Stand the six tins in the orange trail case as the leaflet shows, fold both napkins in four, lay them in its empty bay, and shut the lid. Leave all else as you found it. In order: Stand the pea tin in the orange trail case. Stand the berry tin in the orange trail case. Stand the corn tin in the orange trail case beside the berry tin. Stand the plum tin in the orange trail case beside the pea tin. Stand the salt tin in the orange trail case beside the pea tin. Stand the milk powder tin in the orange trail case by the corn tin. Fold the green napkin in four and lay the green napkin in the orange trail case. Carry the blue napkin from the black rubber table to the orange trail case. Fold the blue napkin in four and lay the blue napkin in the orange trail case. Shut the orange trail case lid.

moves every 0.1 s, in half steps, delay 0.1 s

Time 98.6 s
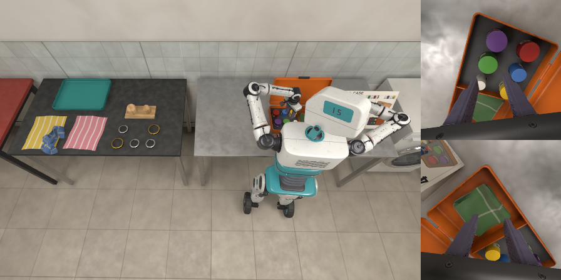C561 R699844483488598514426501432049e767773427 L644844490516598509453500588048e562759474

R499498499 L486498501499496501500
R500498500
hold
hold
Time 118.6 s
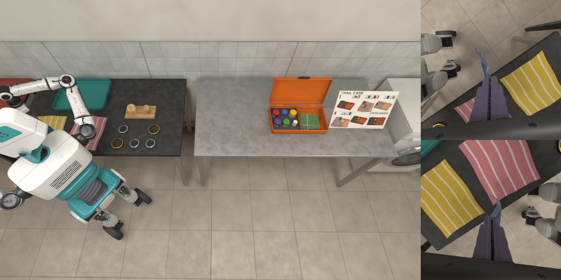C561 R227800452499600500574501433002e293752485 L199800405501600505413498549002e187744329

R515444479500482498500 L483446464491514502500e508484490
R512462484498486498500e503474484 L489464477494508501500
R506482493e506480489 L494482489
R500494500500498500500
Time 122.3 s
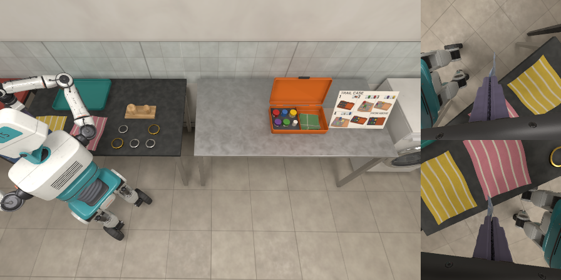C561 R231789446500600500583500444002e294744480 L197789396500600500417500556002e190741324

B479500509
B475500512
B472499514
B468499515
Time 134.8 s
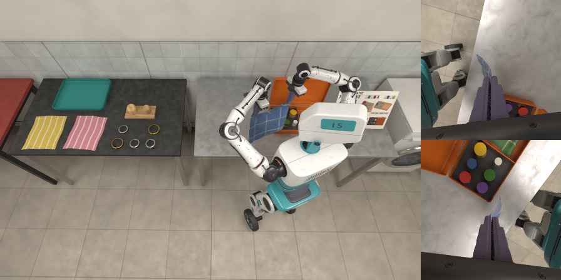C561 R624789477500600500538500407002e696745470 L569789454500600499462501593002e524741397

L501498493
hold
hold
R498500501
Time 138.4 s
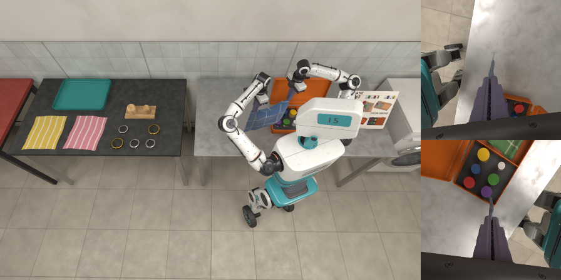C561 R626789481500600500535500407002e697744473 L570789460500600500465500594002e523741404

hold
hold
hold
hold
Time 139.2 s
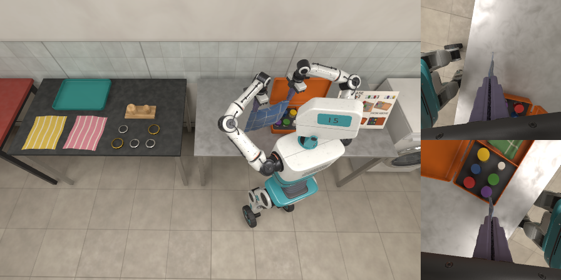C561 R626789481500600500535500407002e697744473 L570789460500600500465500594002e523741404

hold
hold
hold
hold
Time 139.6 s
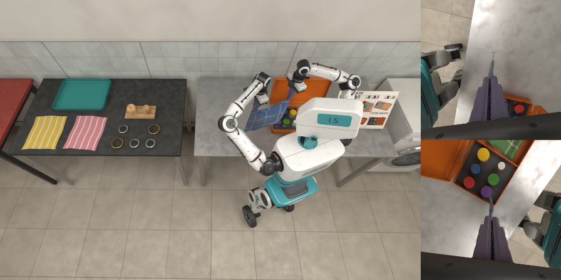C561 R626789481500600500536500407002e697744473 L570789460500600500465500594002e523741404

R491506484500504500500 L487508490500504500500
R480516467500506500500 L473518476500508500500
R465524447500508500500 L458530461500510500500
R457530431500512500500 L448538452500512500500
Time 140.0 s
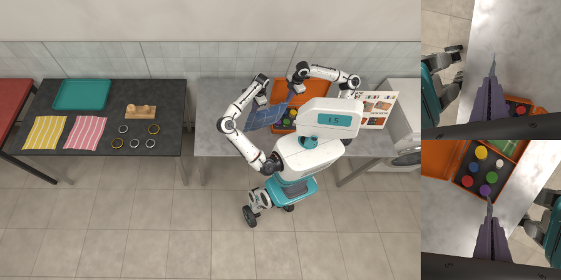C561 R624791478500600500533500406002e696744473 L567791457500600500468500595002e519743402

R453536422500516500500e461486494 L439542447500516500500e448536441
R450538419498516501500e455482490 L436544444498518501500e449538434
R449538417498514501500 L435546442498518501500e453544433
R449538417498514501500 L437548446498516501500e458548435
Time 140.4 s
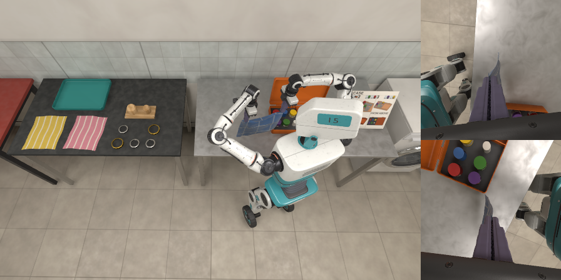C561 R613798461500600501523501403002e687741472 L554800446500600501478499598002e508751389

R450538419498516501500 L440550469498514501500e469544450
R450540430499516503500 L446554496498512501500
R456550477499512503500 L460556529498510501500
R466560529498508501500 L473554556501506502500
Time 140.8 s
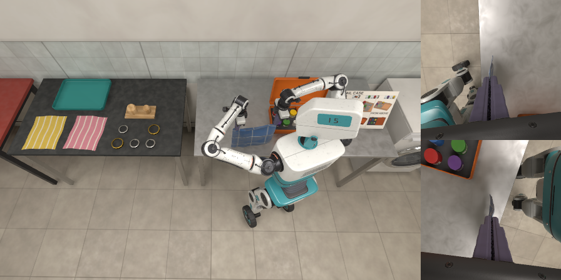C561 R602807444500600501512500401002e673738468 L541812439500600500489500599002e500761379

R479558569 L485550575
R488552587501502502500e505536524 L491548584
R493550589e509534522 L494548587e519504561
R493552589e505538522 L494550585e523506562
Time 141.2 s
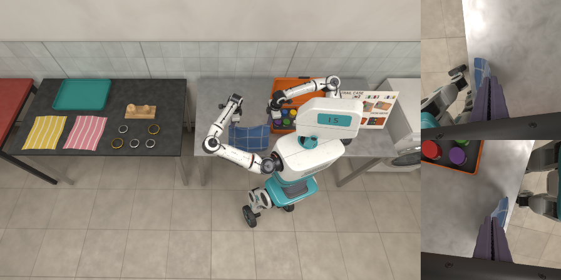C561 R597819456500600499508499400002e670746473 L537823454500600499492501600002e502764389

R493556589e502540521 L494552585e523514562
R493556587e497540519 L494554585e526520563
R493556587e494542518 L494554585e530522563
R494558585e491544515 L495554582e535526564
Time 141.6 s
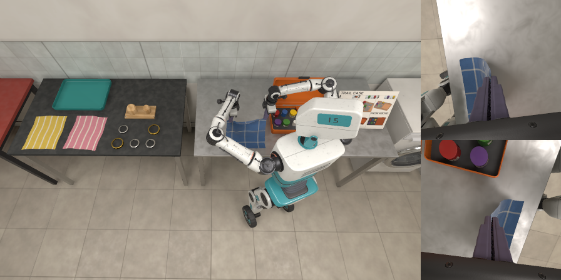C561 R595831475500600499508499400002e670755477 L535835472500600499492501600002e508767403

R493560583e487544512 L495556582e538530562
R493560583e482544509 L494556580e545532562
R494558580e481546508 L494554576
R493554572e478546505 L496550569
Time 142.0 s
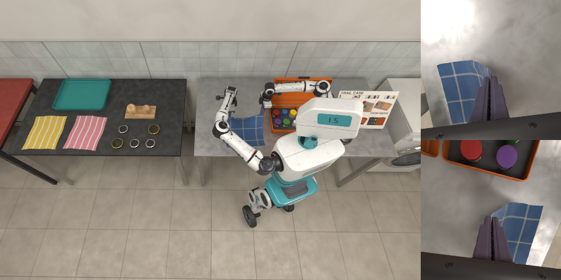C561 R594845494500600499508499400002e667765480 L534847490500600499492501600002e517774417

R494542554e479534502 L499538555
R496526538e483522501 L498524538
R497512519e491510499 L499510520
L501502508
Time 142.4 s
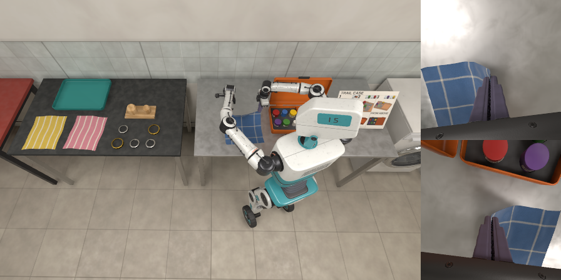C561 R593854506500600500508500400002e662773481 L533856501500600499492501600002e527780427

hold
hold
hold
R501496480 L501496482
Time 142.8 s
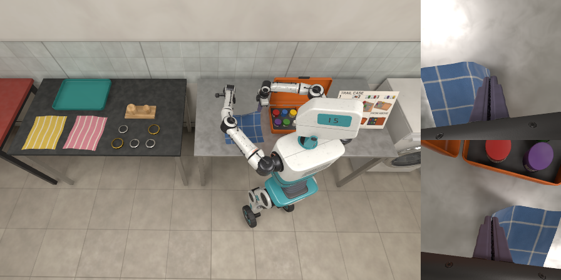C561 R593855507500600500508500400002e662773481 L533856502500600500492500600002e527780428

R503492455 L502492458500502500500
R505488429500502500500 L502486432
R506492409e517472499 L505490412499502498500
R505514403497502499500e510480498 L506510404
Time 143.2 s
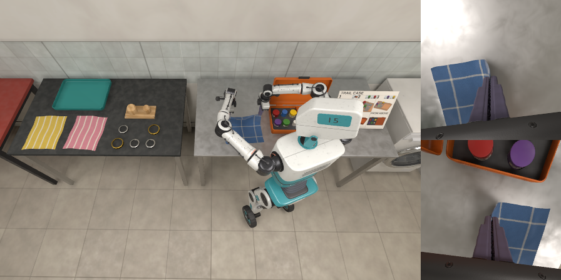C561 R594853495499600501507501400002e665770481 L534854491499600501493499600002e519778420

R505538403497502499500e497498499 L507536406
R506558413e492514501 L505556418
R505568427e483524501 L505568429
R504572436e480526499 L505568438
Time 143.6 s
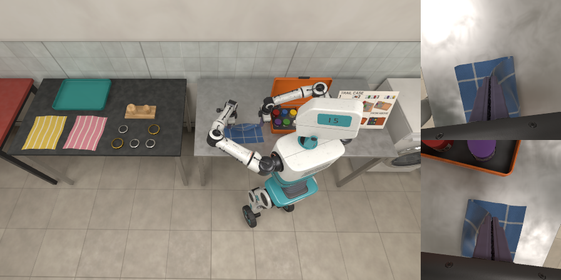C561 R595862475500600500506500400002e666769481 L535863472500600501493499600002e507778406

R504568442 L503566445
R503556454 L503556455e490514480
R503546464 L503544466
R501538471 L502534473
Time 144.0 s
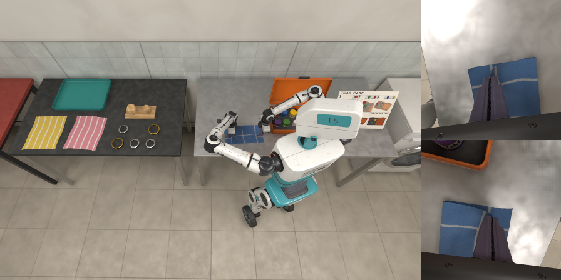C561 R595876464500600500506500400002e661775481 L536877461500600500493500600002e503783399

R501530476500500500530 L501528476500502500530
R501514482 L501516482
R503502486 L501504487
R502498488 L502498488
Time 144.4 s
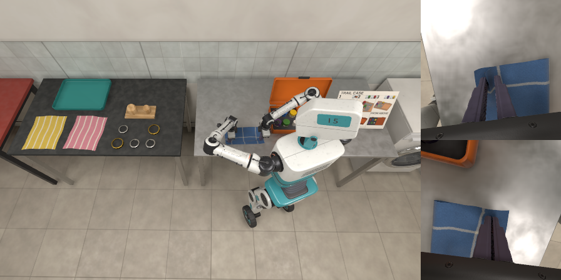C561 R596881459500600500506500400008e659778480 L536881457500600501494499600025e502785396

R500498489 L499496487
R499498487e495492498 L499496487
R502494488e495490498 L502494488
R501478493e502484499 L501480493
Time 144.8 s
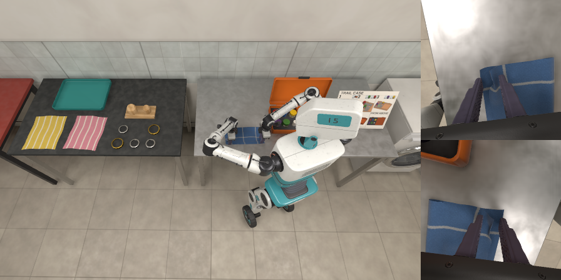C561 R596880456500600500506500400032e658777480 L536880454500600501494499600032e501784394

R501460497500498500500e508474499 L504462494500498500500
R500450506498490501500 L516450498499490498500
R501452513496480502500 L529450503501480497500
R499464518497472503500 L542462507503470497500
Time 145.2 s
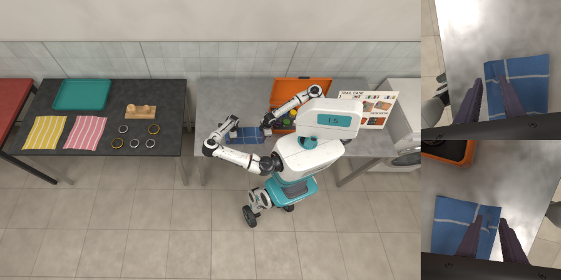C561 R596872457499600499512499401032e660773480 L538872453501600501489499599032e500782392

R499474518497466503500 L547474509503464497500
R499480520495464504500 L549480510503464497500
R500482522495464504500 L551482509505464496500
R500484526497462503500 L552484511505462496500
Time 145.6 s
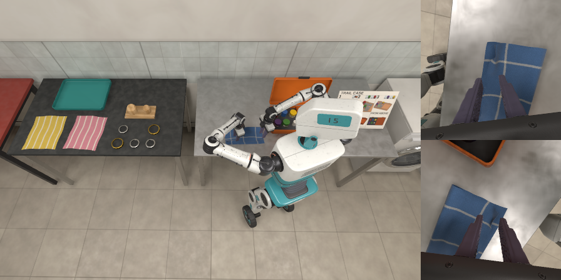C561 R596866461497600496537497407032e665772481 L549866455502600504463497593032e502779395

R500484526497462503500e515504505 L554484510503462497500
R501486528494464502500e512502504 L557486511503464497500
R501488530494462502500 L559488512505464496500
R500490530497462503500 L561490512504462494500e521488535
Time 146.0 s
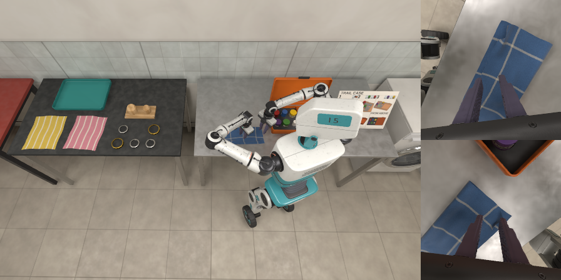C561 R596863467497600491562495421032e669773482 L561863457503600508438495579032e505778401

R500492530498464505504 L559492512504462494503e524490538
R500494526495464504500 L552494511505464496500
R500498522495462504507 L547496509505464496506
R499498520497462503500 L545498510505462496500
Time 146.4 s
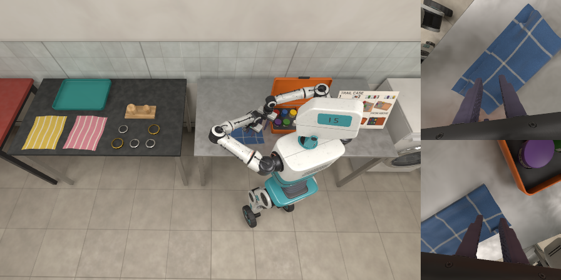C561 R596861473497599487581495442032e671775483 L573861460503599512419495558032e510776410

R502498521497462503510 L545498510505462496509
R499500520495462504500 L545498510505462496500
R500500522497464503500 L547500509505462496503
R500500522497464503500e493504499 L548500511504464494500
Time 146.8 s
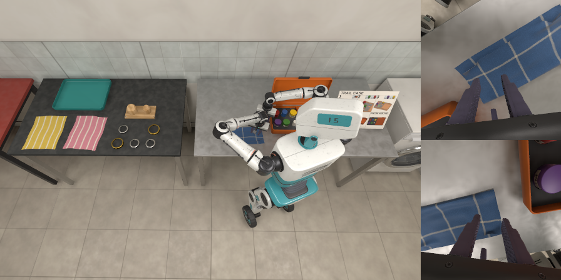C561 R596861477498599483595497468042e671779484 L583861462502599517405496532044e516777417

R501500523497462503505 L548500511504464494503e535498533
R501500523497464503500 L547502509503464497500
R502502521495468504500 L544502508503466497500
R502502516497474503500 L535502507503474497500
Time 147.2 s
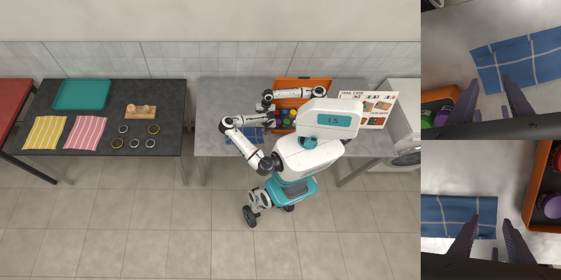C561 R596861482500598480600499495047e669781483 L594861464499598519400498505047e524777425

R501502513499482503500 L524502505503482497500
L512500502
R501500502500498500500
R500500500
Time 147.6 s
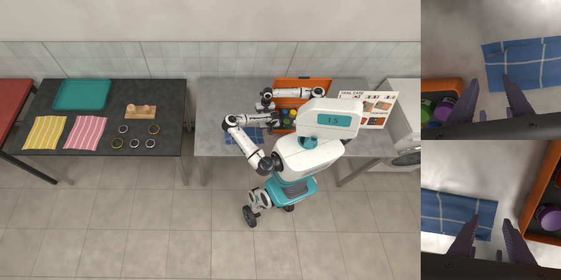C561 R597861485501598479600500506047e668782483 L598861465499598521400500494047e529778429

hold
R500504500 L500502500
R499518498501500502500 L499518498501500502500
R498536496 L498536494500500504500
R498556494500502504500e503522503 L497556493500502504500
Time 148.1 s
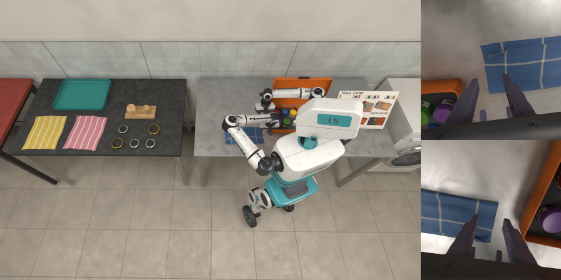C561 R597864484501598479600501506047e668783483 L598864464498598521400499494047e529779429

R497568493500502506500 L496568491500502504500
R500560494500502504500 L497562493500502504500e513528510
R500548496 L498548496
R499540498 L499540498
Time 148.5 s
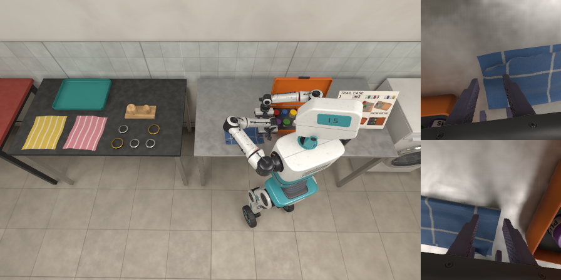C561 R596877483498598479600504505047e669789483 L597877463495598521400496495047e532785431

R500534500501500502496 L500532500500500500496
R500518500 L500518500
R500504500500500500491 L502506499502500499491
R498502501 L499502498
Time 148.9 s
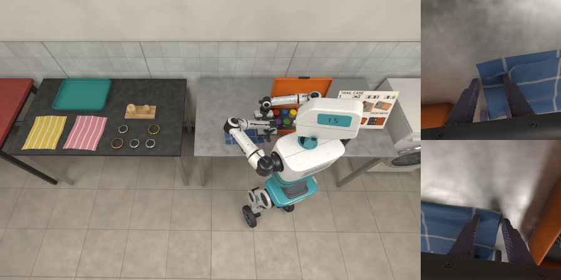C561 R596882483497598479600504505038e669793483 L597882463495598521400496495038e533789431

R496502500498500501492 L496502500500500500492
R494502500 L493502499501500502500
R494502500498500501495 L493502499501500502496
R491502499 L493502499
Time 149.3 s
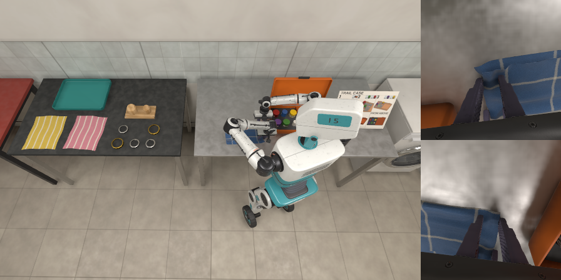C561 R596882483497598478600504505025e668794483 L597882463495597522400495495026e532789431

R493502499497500499494 L493502499502500499494
R493502499 L491502499
R494502500499500498495 L493504499501500497495
R494504500499500498500 L493504499
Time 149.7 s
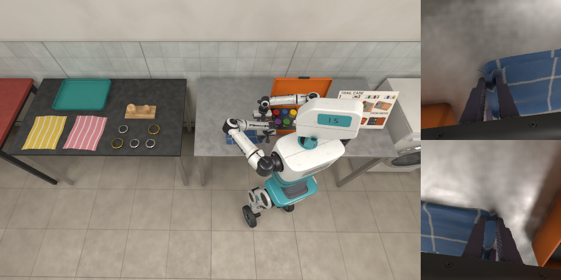C561 R594882483497597477600504505015e666794482 L595882463495597523400496495015e531789430

R494504500497500499494 L493504499500500500495
R494504500498500501500 L493504499
R494504502501500502495 L492504497501500502494
R494504502501500502500 L492504497501500502494
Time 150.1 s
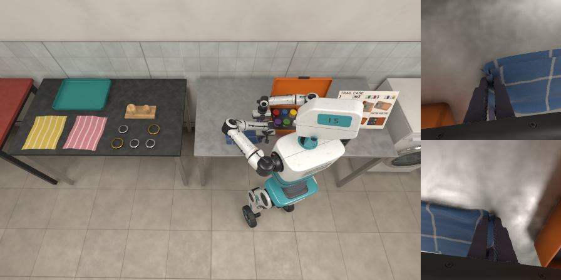C561 R593882482497597475600504505004e664795482 L594882463495597524400496495009e530789429

R494504502498500501500 L492504497501500502495
R494504502499500503500 L490504497499500503495
R494504502499500503500 L490504497499500503500
R494504502 L492504497501500502500
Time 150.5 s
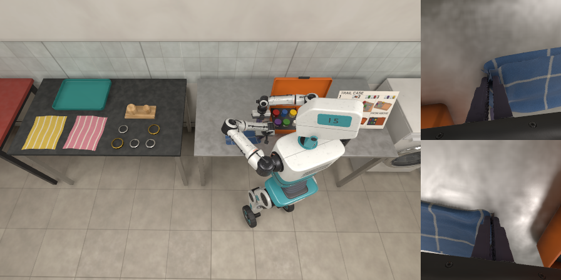C561 R591882482496597475600506505004e664795482 L593882463494597525400495495008e529789429

R494504500 L492504497
R494504500498500501500 L492504497
hold
L497504497501500502500
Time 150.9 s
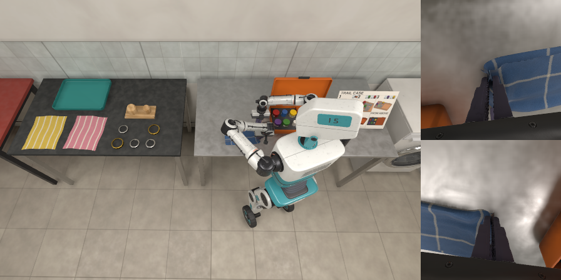C561 R590882482495596473600506505004e663796481 L592882463493596526400494495008e528789429

R499502503 L497502497
R498492501501500497500 L495494498497500499500
R496480502505500496500 L493480499496500495500e488480492
R494466500507500495495 L494464500495500493500
